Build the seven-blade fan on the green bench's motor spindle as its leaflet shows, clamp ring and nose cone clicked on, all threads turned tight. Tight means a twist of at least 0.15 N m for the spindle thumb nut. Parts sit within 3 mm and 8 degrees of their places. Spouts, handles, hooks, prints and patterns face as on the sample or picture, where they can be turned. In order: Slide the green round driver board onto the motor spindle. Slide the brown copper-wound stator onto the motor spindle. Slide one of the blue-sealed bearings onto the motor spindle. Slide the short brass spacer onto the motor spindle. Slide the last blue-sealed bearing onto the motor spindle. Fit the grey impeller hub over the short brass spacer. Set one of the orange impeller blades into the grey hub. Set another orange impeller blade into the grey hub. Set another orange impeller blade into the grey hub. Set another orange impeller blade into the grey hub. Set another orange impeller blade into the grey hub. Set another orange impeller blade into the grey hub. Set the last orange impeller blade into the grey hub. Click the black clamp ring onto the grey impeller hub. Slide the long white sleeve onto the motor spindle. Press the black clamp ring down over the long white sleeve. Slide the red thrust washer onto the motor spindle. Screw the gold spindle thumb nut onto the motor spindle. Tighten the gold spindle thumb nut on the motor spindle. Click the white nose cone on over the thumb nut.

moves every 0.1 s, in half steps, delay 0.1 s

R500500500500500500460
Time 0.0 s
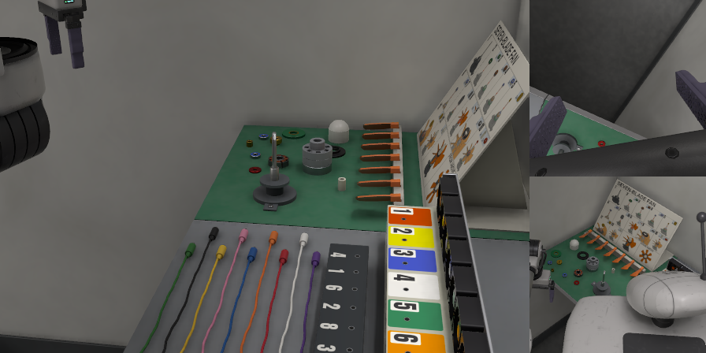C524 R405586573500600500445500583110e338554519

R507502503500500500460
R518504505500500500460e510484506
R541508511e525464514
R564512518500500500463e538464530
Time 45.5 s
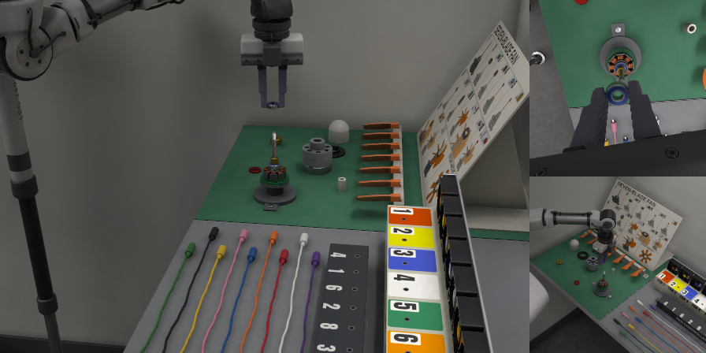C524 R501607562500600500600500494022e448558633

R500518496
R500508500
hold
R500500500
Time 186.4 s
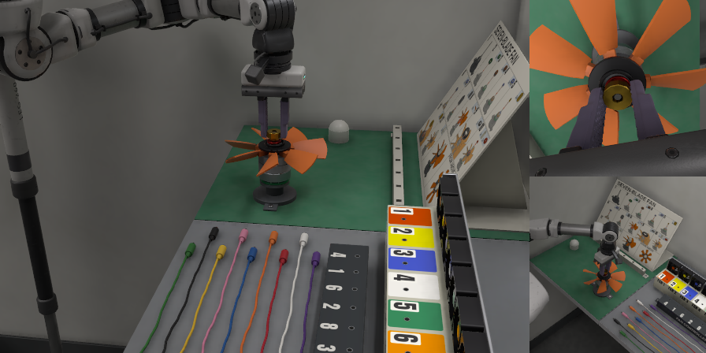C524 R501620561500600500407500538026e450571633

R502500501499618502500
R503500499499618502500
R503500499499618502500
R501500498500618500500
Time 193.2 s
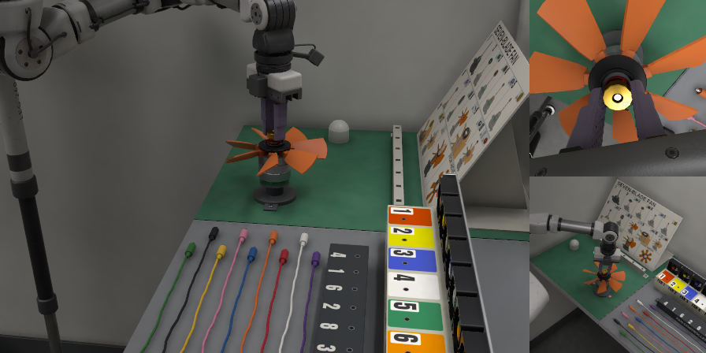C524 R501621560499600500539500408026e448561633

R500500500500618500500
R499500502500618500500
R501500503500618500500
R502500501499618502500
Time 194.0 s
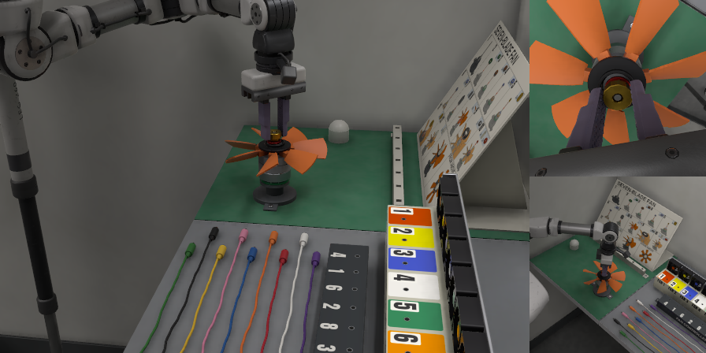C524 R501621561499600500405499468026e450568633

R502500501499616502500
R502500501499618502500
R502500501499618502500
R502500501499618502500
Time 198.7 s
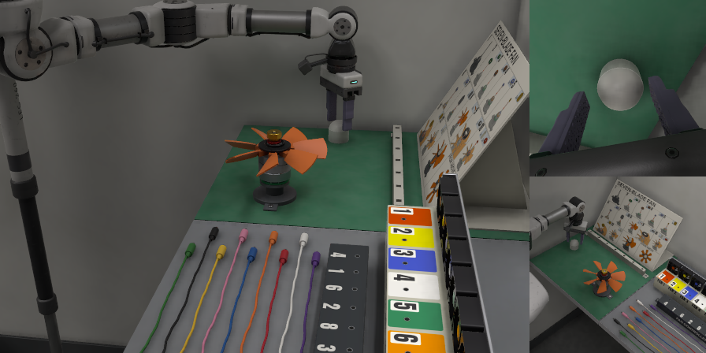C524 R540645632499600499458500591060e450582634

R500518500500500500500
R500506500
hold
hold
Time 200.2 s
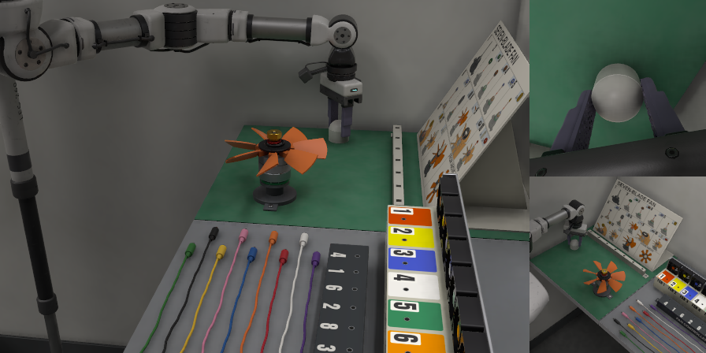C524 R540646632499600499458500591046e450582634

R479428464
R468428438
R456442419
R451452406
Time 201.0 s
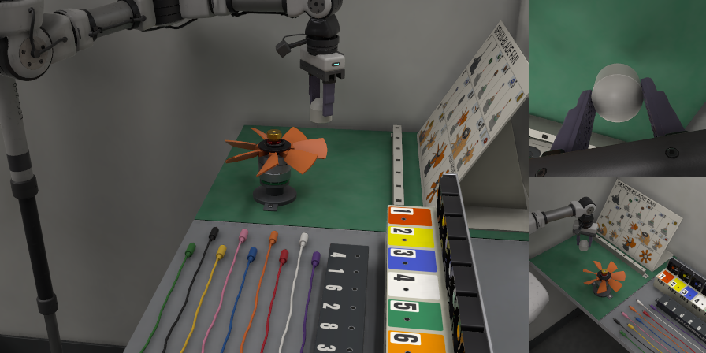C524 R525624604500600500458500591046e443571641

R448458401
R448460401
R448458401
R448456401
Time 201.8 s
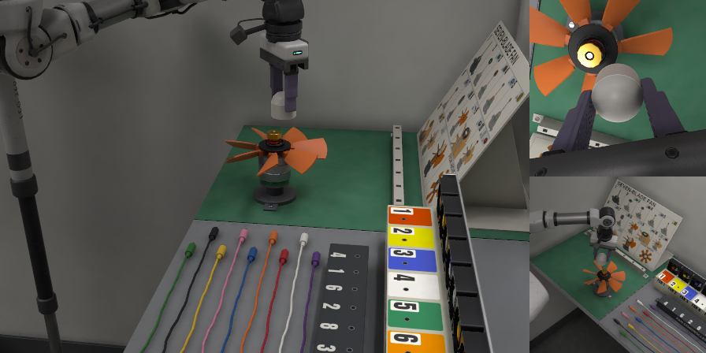C524 R504609565500600500458500591046e449563634

R489526479
R498522495
hold
hold
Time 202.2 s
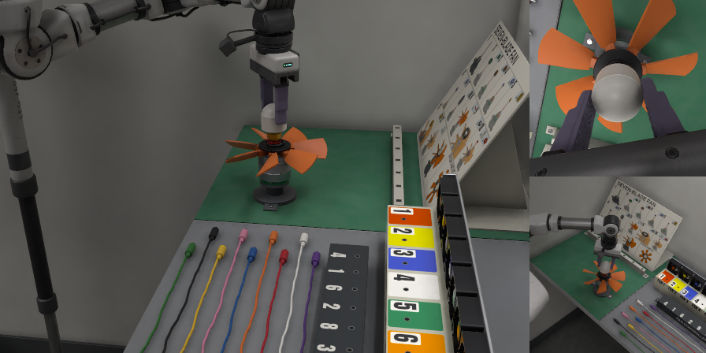C524 R501612560499600500458500591046e450564633

hold
R501510503
R501520503502500501500
R499530502
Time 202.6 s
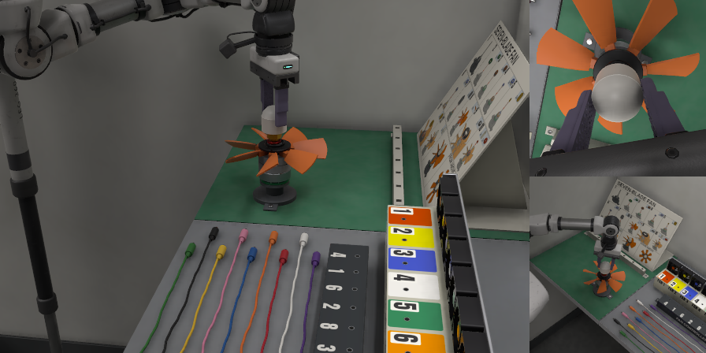C524 R501614561499600500458500591046e450565633

R500530500
R500526500
R502522501
R500522500
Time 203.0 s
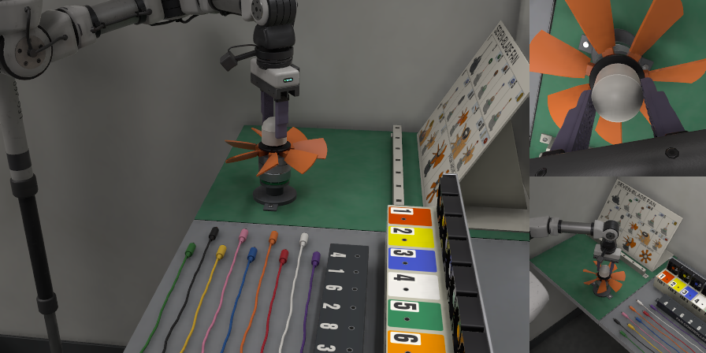C524 R501620561499600500458499591046e450568633

R500522500
R500530500
R500536500
R500538500
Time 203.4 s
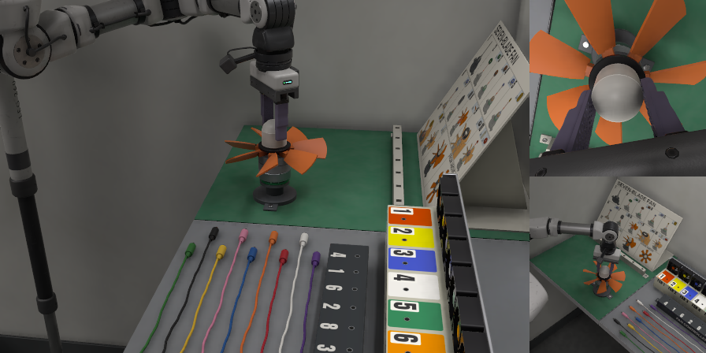C524 R501620561500600500458500591046e450568633

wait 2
R500530500
R500524500
R500514500
R500504500
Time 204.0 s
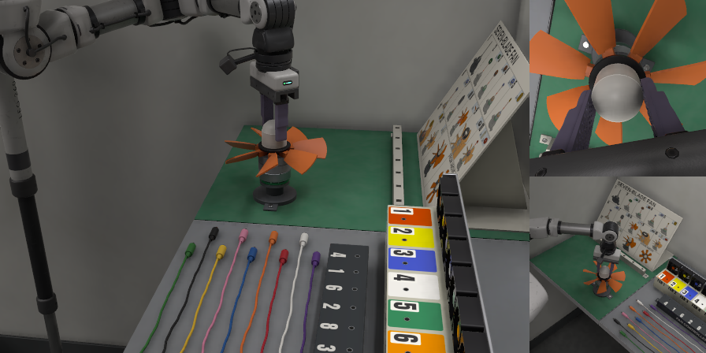C524 R501620561500600500458500591046e450568633

R500496500
R500492500
R500490500
hold
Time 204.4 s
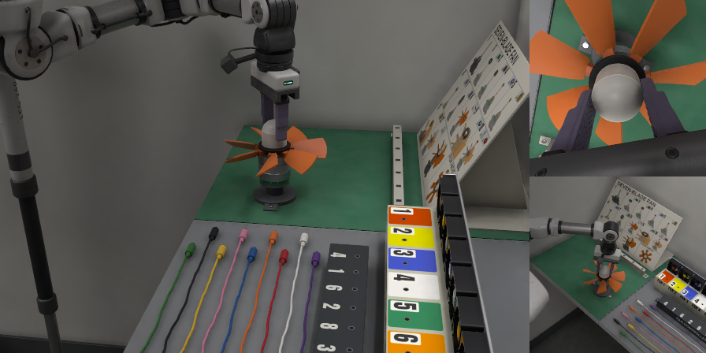C524 R501619561499600500458499591046e450567633

hold
hold
R500502500
R500506500500500500510
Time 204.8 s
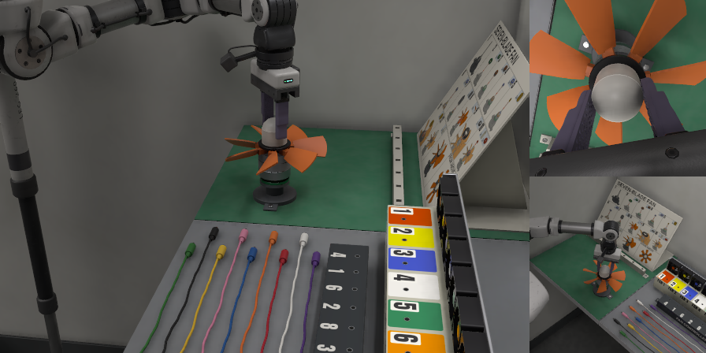C524 R501619561499600500458499591046e450567633

hold
hold
hold
hold
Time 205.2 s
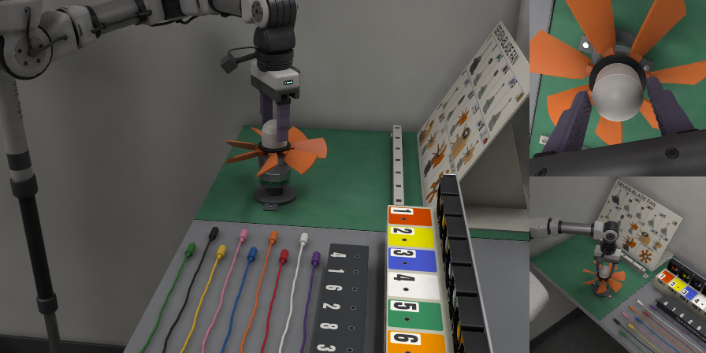C524 R501620561499600500458499591056e450567633

R500492500
R500478500
R500456500
R498438499
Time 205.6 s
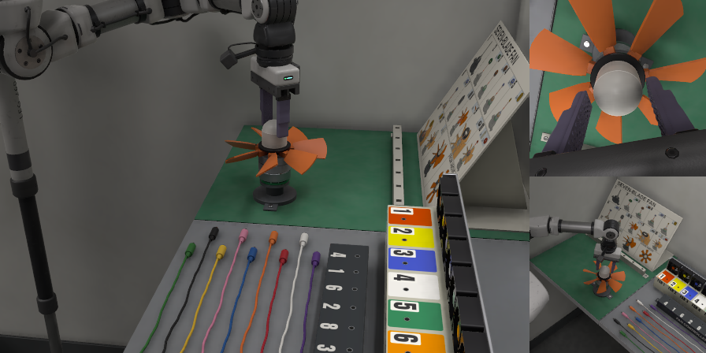C524 R501615561499600500458499591056e450565633

R497418501
R493408502500500500524
R474408505
R455418506
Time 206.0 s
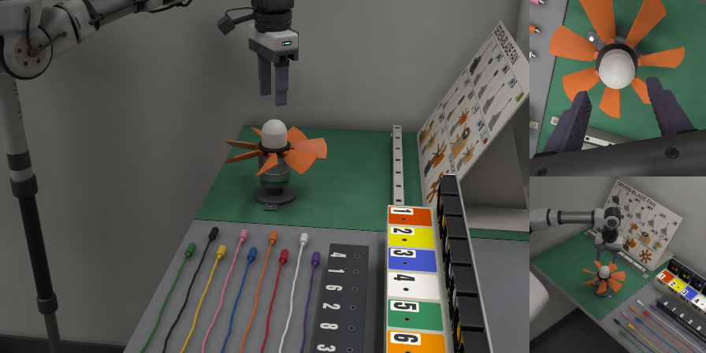C524 R499598561499600500458499591057e448557632

R443436510
R443454510
R454474508
R470484506
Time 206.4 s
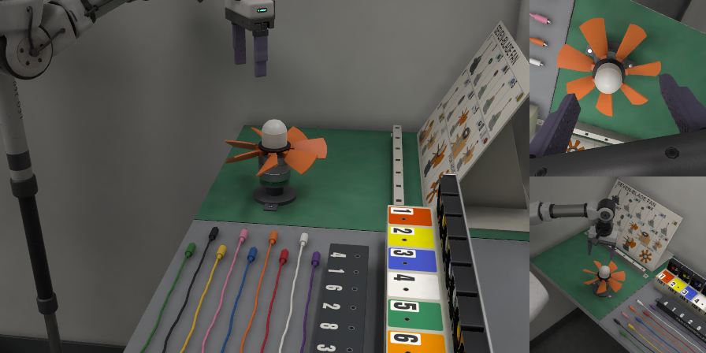C524 R489587563499600501458499591080e442551636

R487494501
R496498500
hold
hold
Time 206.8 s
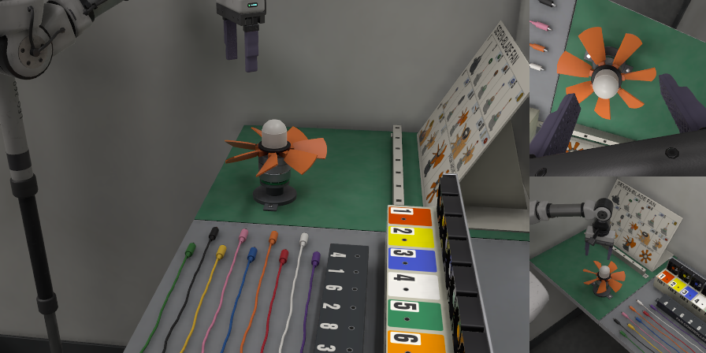C524 R487586563499600501458499591080e442551636

hold
hold
hold
hold
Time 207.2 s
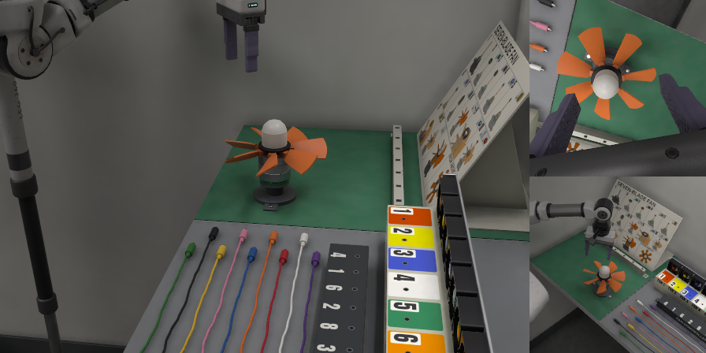C524 R487586563499600501458499591080e442551636

hold
hold
hold
hold
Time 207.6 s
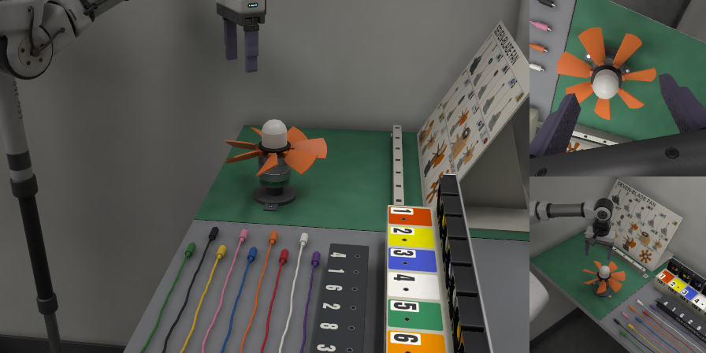C524 R487587563499600501458499591080e442551636

done
